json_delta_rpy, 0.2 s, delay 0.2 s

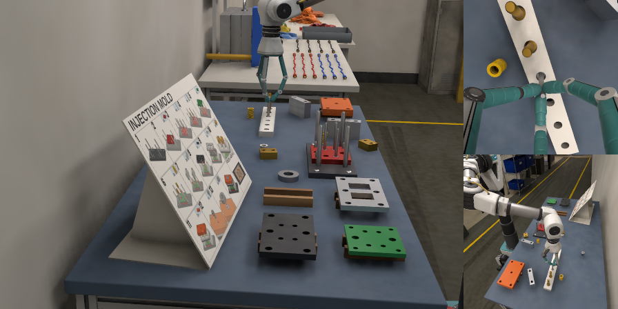R 600 -501 79, 0 0 -100, -61 79 0, 3, tips 0 -6 199, 8 4 199, -7 4 200. Base. Camera 672 1365 532, 2 -94 -33, -100 -3 1

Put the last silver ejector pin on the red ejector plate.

{"arm": {"position": {"x": 0.7, "y": 0.1, "z": 14.0}, "grip": 0.00}}
